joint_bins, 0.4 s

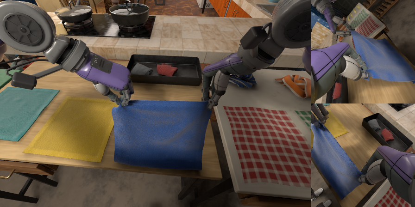R joints 101 59 -61 125 -92 85 -132, 407 -138 1032, -37 11 -92, 88 36 -31, 0, tips 13 39 125, 18 52 126, 4 50 125, -13 47 122. L joints 137 58 -107 123 111 -48 -36, 421 97 1028, 19 0 -98, 1 100 0, 0, tips 16 -41 125, 21 -56 126, 3 -49 126, -13 -47 122. Torso joints 426. Base. Head 0 49. Camera 167 0 1305, 66 0 -75, 0 -100 0

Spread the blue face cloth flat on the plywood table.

119 118 121 104 113 121 115 0 128 128 128 128 128 128 128 128 128 128 128 128 110 115 128 103 128 134 110 0 128 128 128 128 128 128 128 128 128 128 128 128 128 128 128 128 128 128
